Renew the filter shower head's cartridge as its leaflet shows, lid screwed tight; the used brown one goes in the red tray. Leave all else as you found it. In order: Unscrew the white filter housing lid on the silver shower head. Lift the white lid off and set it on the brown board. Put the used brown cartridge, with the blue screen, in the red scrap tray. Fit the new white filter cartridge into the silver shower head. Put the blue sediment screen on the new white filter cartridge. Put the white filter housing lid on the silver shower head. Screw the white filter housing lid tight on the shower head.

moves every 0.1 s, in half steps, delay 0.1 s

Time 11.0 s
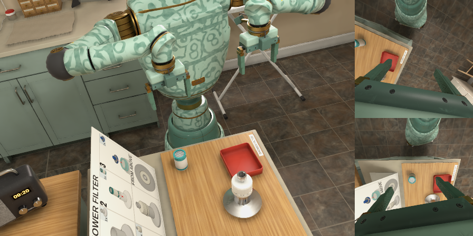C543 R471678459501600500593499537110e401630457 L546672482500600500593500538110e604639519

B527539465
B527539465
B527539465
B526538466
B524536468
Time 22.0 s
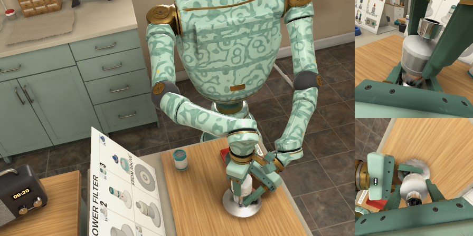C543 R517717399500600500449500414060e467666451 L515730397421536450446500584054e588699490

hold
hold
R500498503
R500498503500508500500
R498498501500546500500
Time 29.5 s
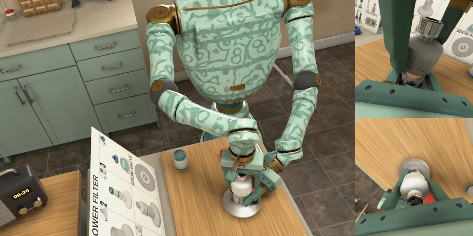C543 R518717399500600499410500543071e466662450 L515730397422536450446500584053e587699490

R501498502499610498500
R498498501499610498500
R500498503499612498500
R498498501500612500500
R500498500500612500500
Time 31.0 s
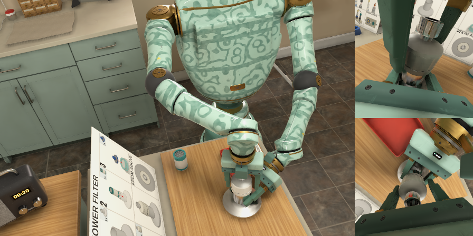C543 R518717399500600500593500464071e466651448 L515730397422536450446500584053e587699490

hold
R498498501
hold
R498500501500500500460
R501498502500500500460
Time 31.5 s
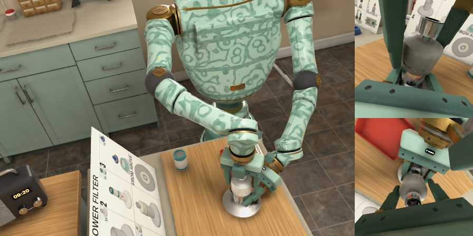C543 R518717399500600500592500460071e465651448 L515730397422536450446500584053e587699490

R501498502500500500460
R501498502500500500490
R501498502500474500490
R501498502500430500490
R501498502503400500500
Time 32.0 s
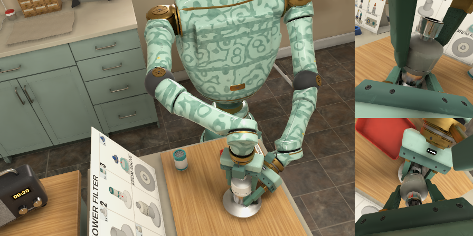C543 R517717399500600500596500473060e465652448 L515730397422536449446500584053e587699490

R502498503503388500500
R502498503501386502500
R502498503501386502500
R502498503503388500500
R502500503501386502500
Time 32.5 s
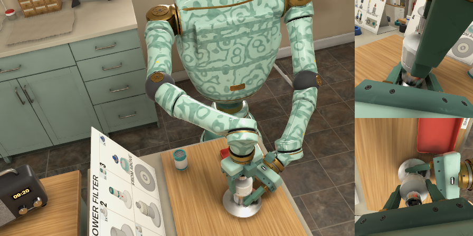C543 R517717399500600499574500568060e465657449 L515730397421536449446500584053e587699490

R502500503501386502500
R502500503501388502500
R502500503502388503500
R502500503502386503500e508508501
R502500503501384502500
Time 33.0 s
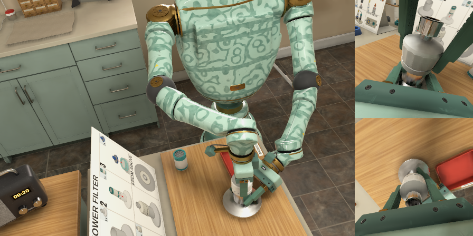C543 R517717399500600500479500598060e465660450 L515730397421536449446500584053e587699490

R502500503501386502500
R502500503501386502500
R502500503501386502500
R502500503501386502500
R502500503502388503500
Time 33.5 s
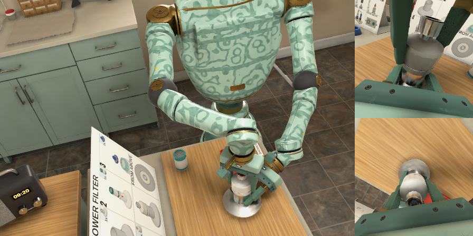C543 R517717399501600499405501530060e466663451 L515730397421536449446500584053e587699490

R502500503502386503500
R502500503501388502500
R501500504501386502500
R501500504501386502500
R501500502501410502500
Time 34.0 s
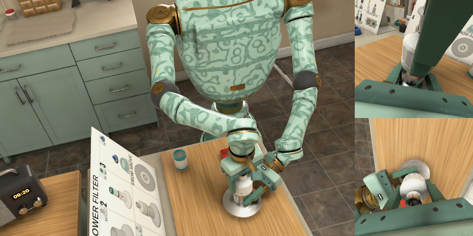C543 R517716399501600500426500433059e467666451 L515730397421536449446500584054e588699490

R501500502501456502500
hold
hold
R502500503498500501511
hold
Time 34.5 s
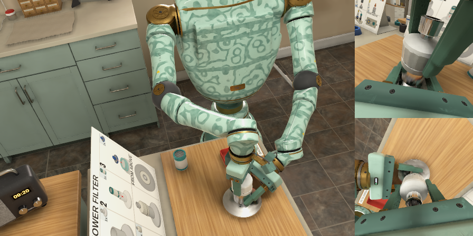C543 R517716399501600500449500414060e467666451 L515730397422536449446500584053e588699490

R500500503
hold
R498500501500506500500
R500500500500546500500e498488497
R501498502500588500500
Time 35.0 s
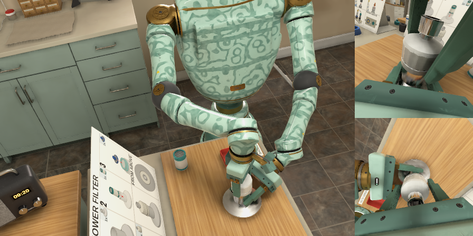C543 R518717399500600500444500417071e467666451 L515730397422536450446500584053e587699490

R498496501497608500500
R498498501497610500500
R498498501499612498500
R500498503500614500500
R498498501500612500500
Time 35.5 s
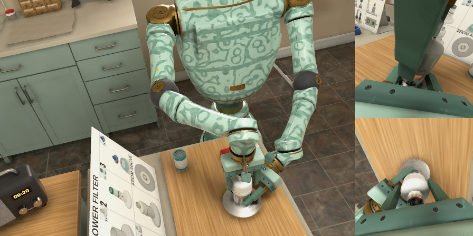C543 R518717399500600500400500503071e466663450 L515730397422536450446500584053e587699490

R500498500499612498500
R500498500497612500500
R500500503498614501500e498484497
R500498503499612498500
R498498501499610498500
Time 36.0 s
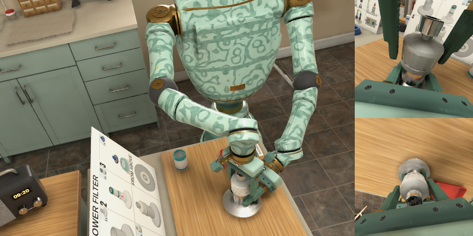C543 R518717399500600500452500588071e466660450 L515730397422536450446500584053e587699490

R500498500499612498500
R501498502499612498500
R500498503500612500500
R500498503500612500500
R501498502499612498500e499478496
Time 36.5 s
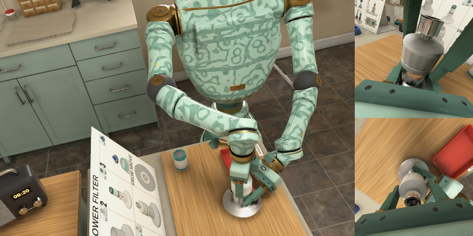C543 R517717399500600500552500586071e465657449 L515730397422536450446500584053e587699490

R500498500499612498500
R498498501499612498500
R500498503499612498500
R498498501500610500500
R498498501500604500500
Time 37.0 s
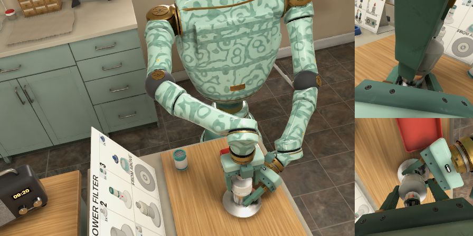C543 R518717399500600500600500498071e465653448 L515730397422536450446500584053e587699490

R501498502498566501500
R501498502
hold
hold
R498498501499500498460
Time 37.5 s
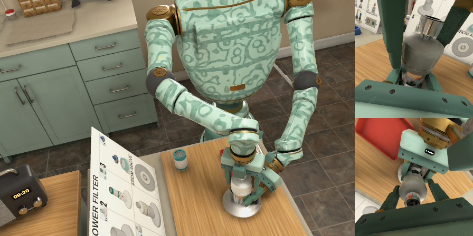C543 R518717399499600500592500460071e466652448 L515730397422536450446500584053e587699490

R498498501499500498460
R500498503500500500460
R501498502500500500490
R501498502502474499490
R501498502502430499490
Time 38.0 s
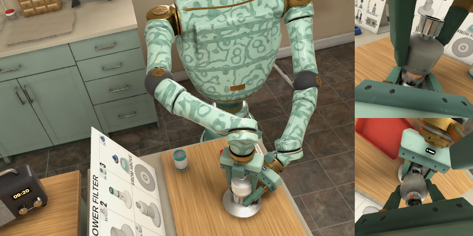C543 R517717399500600500594500466060e465652448 L515730397422536449446500584053e588699490

R502498503501400502500
R502498503501390502500
R501500502503386500500
R501500502503388500500
R502500503501386502500
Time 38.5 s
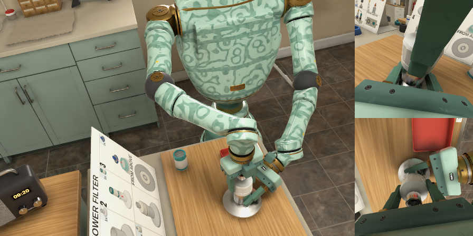C543 R517716399501600499580500560060e465656449 L515730397422536449446499584053e588699490

R502500503502386503500
R502500503502386503500e508506501
R502500503501386502500
R502500503501386502500
R502500503501388502500
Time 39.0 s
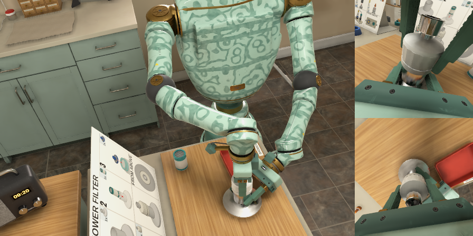C543 R517716399501600499489501599060e465659450 L515730397421536449446500584053e587699490

R502500503501386502500
R502500503501384502500
R502500503502386503500
R502500503502386503500
R502500503501388502500
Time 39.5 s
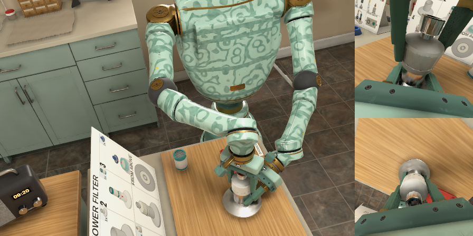C543 R517716399500600500408501540060e466662450 L515730397421535449446499584054e587699490

R501500504501388502500
R502500503501384502500
R502500503501384502500
R502500503501388502500
R501500504501388502500
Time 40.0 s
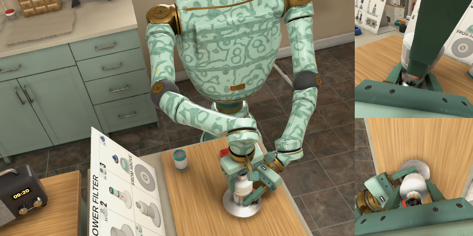C543 R517716399501600500419501441060e467665451 L515730397421536449446500584053e587699490

R501498502501410502500
R501492502500456500500
R502490503500488500500
hold
hold
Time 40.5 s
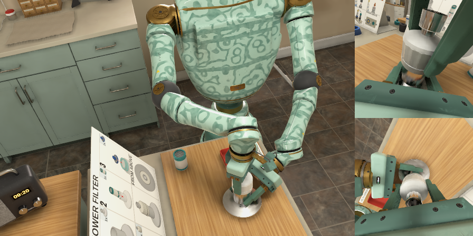C543 R518715399500600500449500414060e468666451 L515730397422536450446500584053e587699490

R498498501
hold
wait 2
R500496503
hold
hold
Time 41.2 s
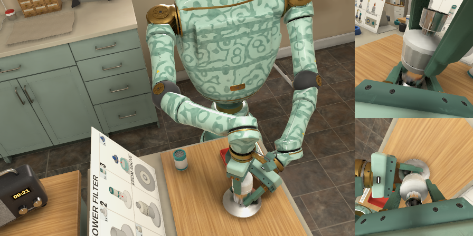C543 R518715400500600500449500414060e467666451 L515730397422536450446500584053e587699490

hold
R498466501
R495436503e485462489
R476436522
R454460542
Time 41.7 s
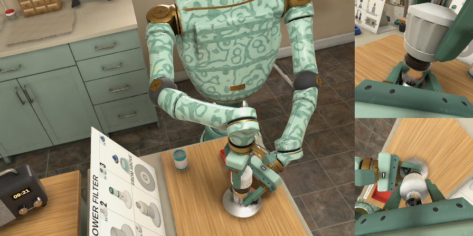C543 R516705401500600499449499414060e463661450 L515730397422536450446500584053e588699489

R437494557
R432524563
R438548561
R447566553
R459582542
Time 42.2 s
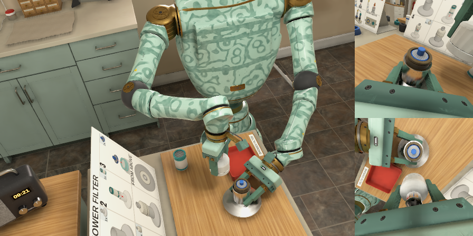C543 R500713416500600499449499414060e441667456 L515730397422536450446500584053e588699490

R469590529
R481588518
R491578511
R496552505
R500526503
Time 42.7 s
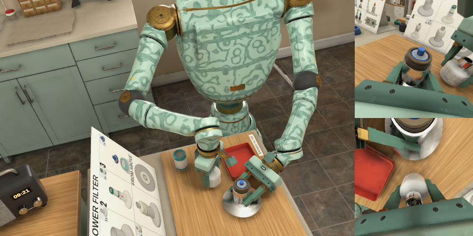C543 R495734420500600500449500414060e437679463 L515730397422536450446500584053e588699490

R501514502
R501512502
hold
hold
R500502500500500500516
